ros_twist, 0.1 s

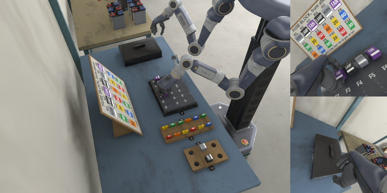R 382 -450 167, 0 1 -100, 83 -56 0, 30, tips 15 25 124, 21 69 125, 4 69 125, -12 70 122, -28 72 109. L 503 -6 62, 2 -1 -100, -100 1 -2, 22, tips 14 -27 124, 24 -64 125, 7 -64 124, -10 -42 56, -22 -42 51. Base. Camera 785 795 993, -13 -65 -75, -95 29 -8

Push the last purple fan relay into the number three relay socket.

right_twist: {linear: {x: 0.000, y: 0.000, z: 0.000}, angular: {x: 0.00, y: 0.00, z: 0.00}}
right_gripper: {position: 0.030}
right_thumb: {thumb_x: 0.000, thumb_y: 0.000, thumb_z: 0.000}
right_index: {index_x: 0.000, index_y: 0.000, index_z: 0.000}
right_middle: {middle_x: 0.000, middle_y: 0.000, middle_z: 0.000}
right_ring: {ring_x: 0.000, ring_y: 0.000, ring_z: 0.000}
right_little: {little_x: 0.000, little_y: 0.000, little_z: 0.000}
left_twist: {linear: {x: 0.001, y: -0.006, z: 0.005}, angular: {x: 0.00, y: 0.00, z: 0.00}}
left_gripper: {position: 0.008}
left_thumb: {thumb_x: 0.000, thumb_y: 0.000, thumb_z: 0.000}
left_index: {index_x: 0.000, index_y: 0.000, index_z: 0.000}
left_middle: {middle_x: 0.000, middle_y: 0.000, middle_z: 0.000}
left_ring: {ring_x: 0.000, ring_y: 0.000, ring_z: 0.000}
left_little: {little_x: 0.000, little_y: 0.000, little_z: 0.000}
cmd_vel: {linear: {x: 0.000, y: 0.000}, angular: {z: 0.00}}
